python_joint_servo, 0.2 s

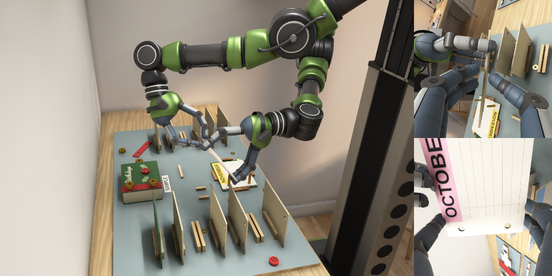R joints -60 9 71 82 59 109, 520 167 1022, 79 10 -61, -62 7 -78, 104, tips 0 -60 146, 12 61 147, -12 61 147. L joints -22 44 39 154 97 7, 564 114 1065, -66 52 -55, 70 16 -69, 12, tips 0 16 145, 12 -13 146, -12 -13 146. Torso joints 817. Base. Camera 726 867 1484, -21 -85 -48, -97 23 1
right.servo_j([-1.041, 0.163, 1.247, 1.425, 1.031, 1.902])
right.gripper.move(0.104)
right.move_thumb(0.000, -0.060, 0.146)
right.move_index(0.012, 0.061, 0.147)
right.move_middle(-0.012, 0.061, 0.147)
left.servo_j([-0.385, 0.769, 0.684, 2.680, 1.700, 0.120])
left.gripper.move(0.012)
left.move_thumb(0.000, 0.016, 0.145)
left.move_index(0.012, -0.013, 0.146)
left.move_middle(-0.012, -0.013, 0.146)
torso.move(0.817)
base.move(0.000, 0.000, 0.000)

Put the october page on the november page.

right.servo_j([-1.034, 0.105, 1.348, 1.575, 1.005, 1.774])
right.gripper.move(0.090)
right.move_thumb(0.000, -0.045, 0.147)
right.move_index(0.012, 0.047, 0.148)
right.move_middle(-0.012, 0.048, 0.148)
left.servo_j([-0.378, 0.759, 0.728, 2.671, 1.706, 0.110])
left.gripper.move(0.015)
left.move_thumb(0.000, 0.017, 0.145)
left.move_index(0.012, -0.015, 0.146)
left.move_middle(-0.012, -0.015, 0.147)
